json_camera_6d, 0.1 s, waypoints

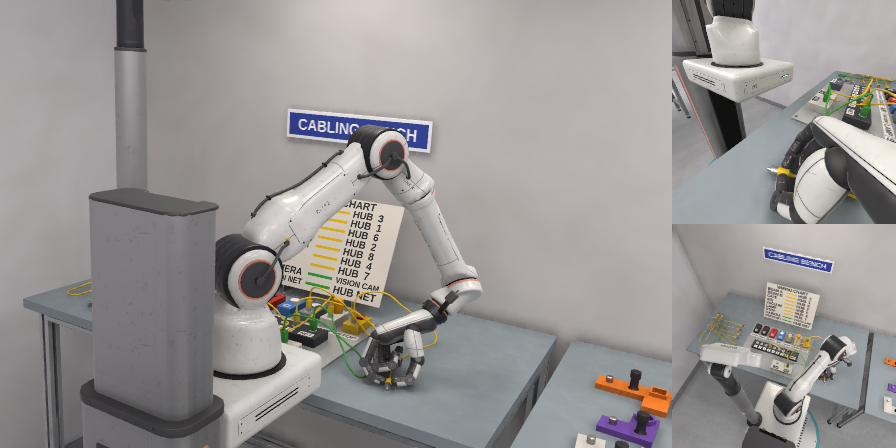R 114 363 1455, -17 94 -29, -97 -11 21, 0, tips 25 51 153, 26 80 156, 9 62 92, -14 58 83, -30 58 75. Base. Camera 671, 6 -97 -22
{"arm": {"position": [0.114, 0.363, 1.455], "rotation": [-0.167, -0.319, -0.933, -0.972, -0.108, 0.210], "gripper": 0.000, "thumb": [0.025, 0.051, 0.153], "index": [0.026, 0.080, 0.156], "middle": [0.009, 0.062, 0.092], "ring": [-0.014, 0.058, 0.083], "little": [-0.030, 0.058, 0.075]}, "base": [0.000, 0.000, 0.000]}

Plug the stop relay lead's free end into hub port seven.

{"arm": {"position": [0.117, 0.335, 1.450], "rotation": [-0.166, -0.319, -0.933, -0.972, -0.109, 0.210], "gripper": 0.000, "thumb": [0.027, 0.067, 0.147], "index": [0.029, 0.065, 0.148], "middle": [0.009, 0.063, 0.089], "ring": [-0.015, 0.059, 0.079], "little": [-0.031, 0.060, 0.071]}, "base": [0.001, 0.000, 0.000]}
